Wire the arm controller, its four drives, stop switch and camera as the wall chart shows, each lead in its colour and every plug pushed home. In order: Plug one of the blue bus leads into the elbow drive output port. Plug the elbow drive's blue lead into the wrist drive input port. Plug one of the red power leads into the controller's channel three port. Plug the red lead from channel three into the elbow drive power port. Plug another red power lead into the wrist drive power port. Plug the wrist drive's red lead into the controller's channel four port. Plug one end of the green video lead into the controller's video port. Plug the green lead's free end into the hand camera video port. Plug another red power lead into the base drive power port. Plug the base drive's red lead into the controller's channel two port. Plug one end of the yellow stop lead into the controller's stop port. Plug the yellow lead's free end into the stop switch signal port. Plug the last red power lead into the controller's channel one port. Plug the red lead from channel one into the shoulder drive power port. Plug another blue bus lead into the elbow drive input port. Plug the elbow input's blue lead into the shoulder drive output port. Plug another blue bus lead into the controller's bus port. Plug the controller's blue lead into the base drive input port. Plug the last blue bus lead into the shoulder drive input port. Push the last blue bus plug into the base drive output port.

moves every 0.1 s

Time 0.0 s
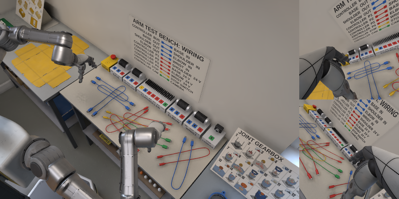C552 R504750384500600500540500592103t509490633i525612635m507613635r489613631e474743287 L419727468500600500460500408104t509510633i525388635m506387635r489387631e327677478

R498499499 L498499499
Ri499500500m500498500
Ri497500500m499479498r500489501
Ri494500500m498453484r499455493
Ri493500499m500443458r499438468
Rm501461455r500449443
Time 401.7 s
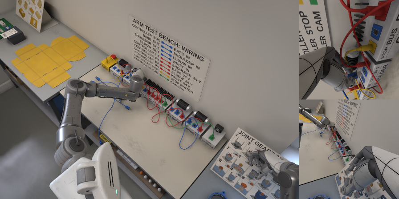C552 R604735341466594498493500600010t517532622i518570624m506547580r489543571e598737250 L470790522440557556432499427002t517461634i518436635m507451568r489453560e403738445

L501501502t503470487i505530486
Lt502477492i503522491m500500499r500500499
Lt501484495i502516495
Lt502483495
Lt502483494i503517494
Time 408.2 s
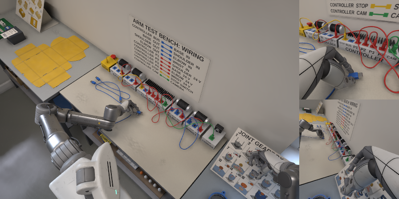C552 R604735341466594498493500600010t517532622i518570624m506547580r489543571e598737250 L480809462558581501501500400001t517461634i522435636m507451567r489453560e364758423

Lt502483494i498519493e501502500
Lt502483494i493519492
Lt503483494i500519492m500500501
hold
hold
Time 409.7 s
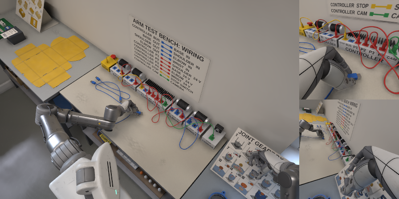C552 R604735341466594498493500600010t517532622i518570624m506547580r489543571e598737250 L480810462559581501502500400005t516463634i517434636m507451568r489453559e364759422

Lt500501500
Lt500501500i500498500
Lt499506499i499495499m500501502r500501502
Lt499507500i500493500m500499504r500502505
Lt499506500i500496500m500501505r500501507
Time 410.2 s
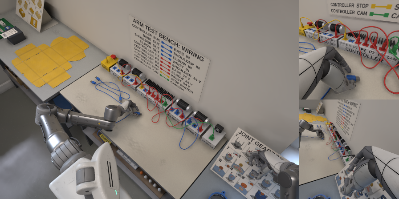C552 R604735341466594498493500600010t517532622i518570624m506547580r489543571e598737250 L480809462559581501502500400014t515470634i516427636m507451571r489454563e364759422

Lm500501508r500501506
Lm500501505r500501505
Lm500499504r500502504
Lm500500502r500501503
Lm500500502r500501502
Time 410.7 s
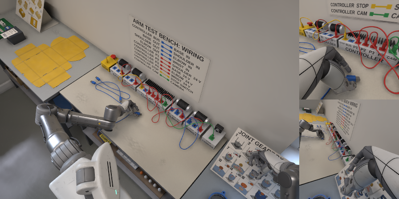C552 R604735341466594498493500600010t517532622i518570624m506547580r489543571e598737250 L480809462559581501502500400016t515472634i517427636m507453578r489456570e364759422

L498493499m500500502
L495485499
L488483500m500500502
L481484499e485473499
L479488499
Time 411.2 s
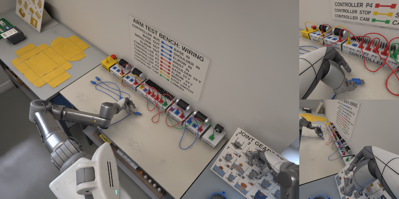C552 R604735341466594498493500600010t517532622i518570624m506547580r489543571e598737250 L475803462559581501502500400016t515472634i517427636m507453580r489457571e359750422

L482494499
L488497499
L495499499
hold
hold
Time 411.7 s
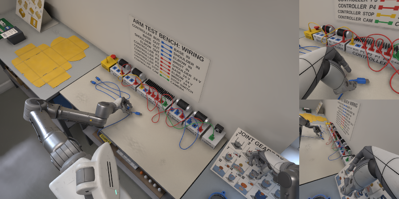C552 R604735341466594498493500600010t517532622i518570624m506547580r489543571e598737250 L470802462559581501502500400016t515472634i517427636m507453580r489457571e355745421

L499499501500508500500t500499500
L499499503500515500500t500497500i500502500
L498499504500517500500t501491498i501509498m500500498r500500499
L498499504500516500500t500499500i500501500m499500500r500500501
L498499506500513500500i499499500r500500501
